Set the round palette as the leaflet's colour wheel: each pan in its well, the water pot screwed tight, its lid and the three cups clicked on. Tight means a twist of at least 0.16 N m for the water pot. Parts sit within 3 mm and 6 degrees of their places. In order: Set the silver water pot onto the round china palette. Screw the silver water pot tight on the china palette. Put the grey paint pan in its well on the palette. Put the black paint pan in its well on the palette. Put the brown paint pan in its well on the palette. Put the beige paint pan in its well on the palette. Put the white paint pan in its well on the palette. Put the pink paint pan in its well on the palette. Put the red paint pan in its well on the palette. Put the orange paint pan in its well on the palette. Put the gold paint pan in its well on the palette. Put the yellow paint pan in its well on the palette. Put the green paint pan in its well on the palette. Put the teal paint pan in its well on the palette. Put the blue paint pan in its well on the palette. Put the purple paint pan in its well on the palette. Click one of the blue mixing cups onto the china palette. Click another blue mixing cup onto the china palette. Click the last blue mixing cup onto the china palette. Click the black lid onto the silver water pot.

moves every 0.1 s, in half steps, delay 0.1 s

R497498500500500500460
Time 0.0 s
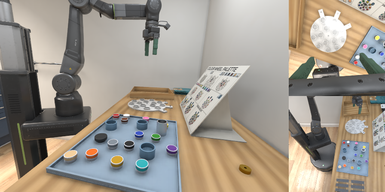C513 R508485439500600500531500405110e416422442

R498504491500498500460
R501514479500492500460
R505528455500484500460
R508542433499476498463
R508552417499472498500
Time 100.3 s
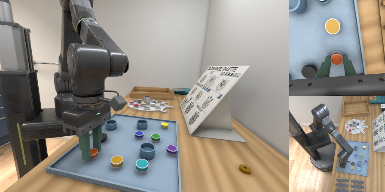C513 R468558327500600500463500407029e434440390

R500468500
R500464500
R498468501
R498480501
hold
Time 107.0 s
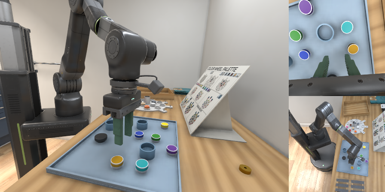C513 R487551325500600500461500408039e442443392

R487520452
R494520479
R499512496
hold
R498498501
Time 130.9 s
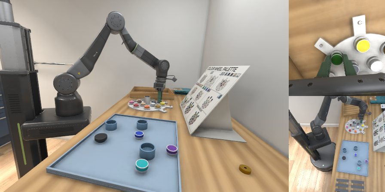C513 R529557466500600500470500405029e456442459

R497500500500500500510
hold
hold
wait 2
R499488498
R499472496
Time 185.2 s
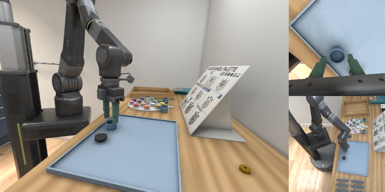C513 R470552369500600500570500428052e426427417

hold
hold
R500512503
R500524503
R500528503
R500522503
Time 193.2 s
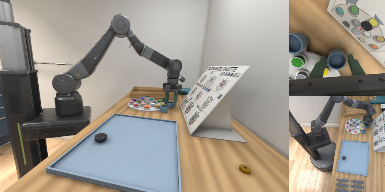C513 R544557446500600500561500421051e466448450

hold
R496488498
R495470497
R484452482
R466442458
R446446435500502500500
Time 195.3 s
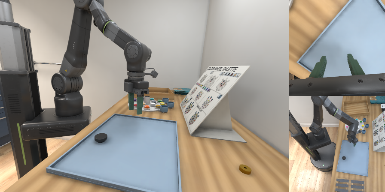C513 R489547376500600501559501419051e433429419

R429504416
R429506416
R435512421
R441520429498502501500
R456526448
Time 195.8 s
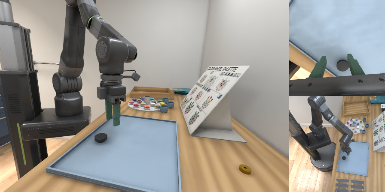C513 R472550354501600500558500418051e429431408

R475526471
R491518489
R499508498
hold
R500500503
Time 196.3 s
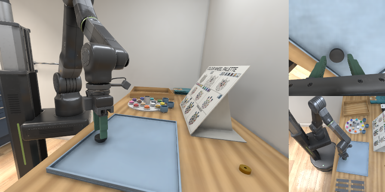C513 R467555348500600500557500418051e430432404

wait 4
R500498503
hold
hold
hold
R500510500
R500518500
R498520501
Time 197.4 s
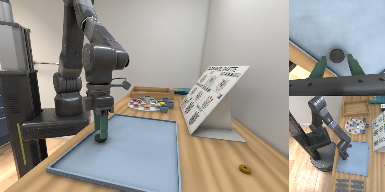C513 R467556348500600500557500418051e431433403

R498516501
hold
hold
R500498503
hold
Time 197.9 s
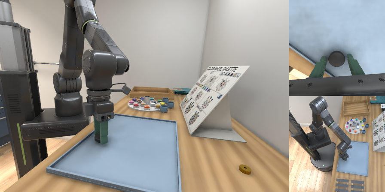C513 R467559348500600500557500418051e432434402

R500498503500500500460
R498498501500500500460
R500500500500500500460
hold
hold
R498498501500500500461
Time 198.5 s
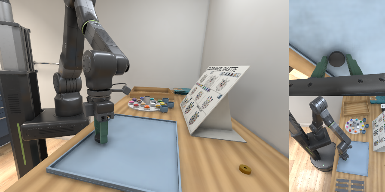C513 R467559348500600500557500418039e432434402

R498494501
R498482501
R500468503
R500464503
R498468501
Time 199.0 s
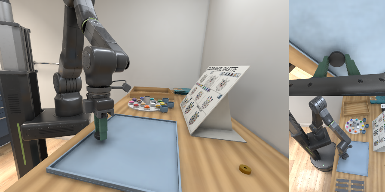C513 R467555348500600500557500418039e430432405

R498480501
hold
hold
R503488513
R508476527
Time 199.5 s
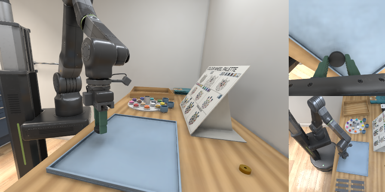C513 R467551348500600500557500418039e428431406

R519474556
R532480582
R536486597500498500500
R537488598
R540490599
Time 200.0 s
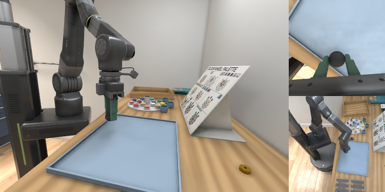C513 R474546366500600499558500418039e425427419

R540490599
R538490600
R537490601
R538490600
R538492600
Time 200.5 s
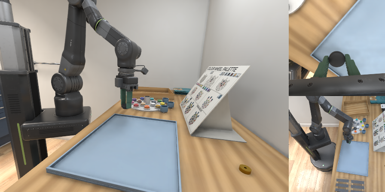C513 R484544393500600499558500418039e424425430

R538492600
R538490600502498499500
R540490599
R537490598
R538490600
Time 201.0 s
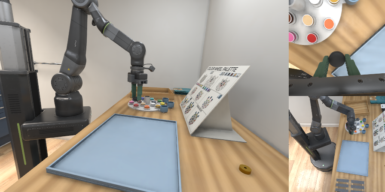C513 R494541419500600499559499419039e425425438

R540490599
R540492599
R539494597
R535502590
R528512574
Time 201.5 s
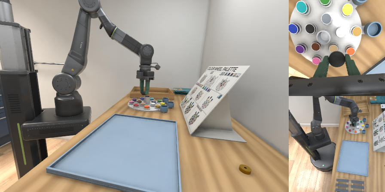C513 R504539445500600499559499419039e430427447

R517520548
R507522522
hold
R500504500
hold
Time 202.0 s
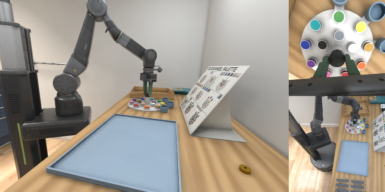C513 R508544454500600500559500419039e434429450

hold
hold
hold
R497498500
R496498498
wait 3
R500506500
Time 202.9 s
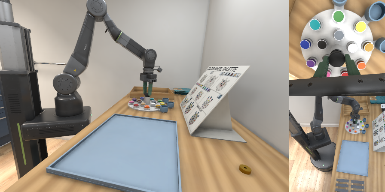C513 R507544454500600500559500419039e434429450

R499512498
R497516500
R497516500
R497518500
R497516500
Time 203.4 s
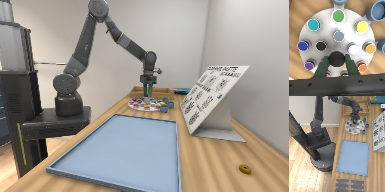C513 R508547454501600500559500419039e436429451

R497516500
hold
hold
R497506500
R497498500
hold
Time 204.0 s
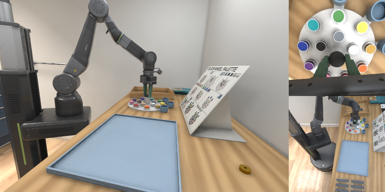C513 R508547454500600500559500419039e436430451

R497496500
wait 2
R497496500500500500540
R497496500500500500540
R497496500500500500540
R497496500500500500540
R497498500500500500540
hold
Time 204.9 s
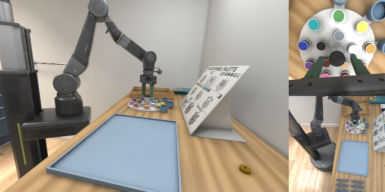C513 R508547454501600500559500419087e436429450

hold
hold
R497492500
R497478500
R497452500
R492428499
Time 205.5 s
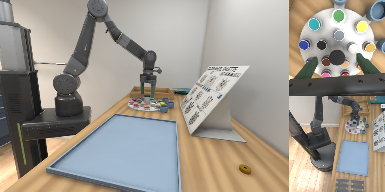C513 R507544454500600500559500419095e433428450

R480414498
R469410496
R458412495
R447416494
R445424495
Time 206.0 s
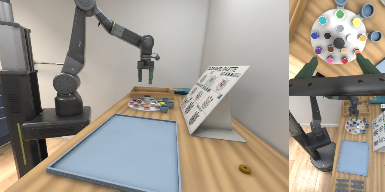C513 R500521453501600500559500419095e414422445

R452434494
R463450496
R475466497
R486482498
R494492499
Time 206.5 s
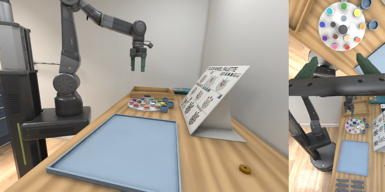C513 R490507452501600500559500419095e402420441

hold
hold
hold
hold
R500500500
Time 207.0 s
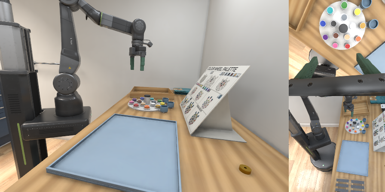C513 R490507452500600500559500419095e402420441

hold
R500500500
R500500500
hold
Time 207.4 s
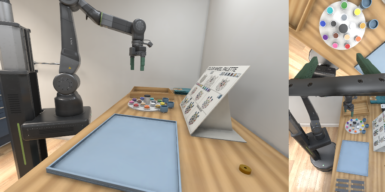C513 R490507452500600500559500419095e402420441

hold
hold
hold
hold
hold
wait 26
done
